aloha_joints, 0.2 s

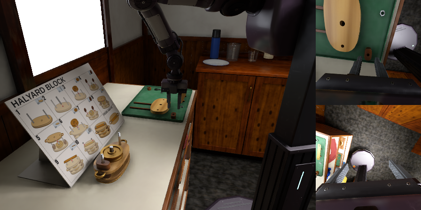R joints 137 34 -123 108 -76 35 157, 458 -165 1242, 0 0 -100, 0 -100 0, 110. L joints 46 98 -93 128 -47 -22 90, 220 373 928, 0 0 -100, -36 -93 0, 34. Torso joints 879. Base. Camera -689 613 1371, 89 -16 -42, -18 -98 0
[0.797, 1.717, -1.627, 2.242, -0.813, -0.384, 1.569, 0.31, 2.393, 0.601, -2.141, 1.883, -1.320, 0.605, 2.737, 1.00, 0.879, 0.000, 0.000, 0.000]

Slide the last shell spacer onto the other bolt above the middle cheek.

[0.796, 1.714, -1.628, 2.239, -0.808, -0.384, 1.566, 0.31, 2.393, 0.601, -2.141, 1.883, -1.320, 0.605, 2.736, 1.00, 0.879, 0.000, 0.000, 0.000]
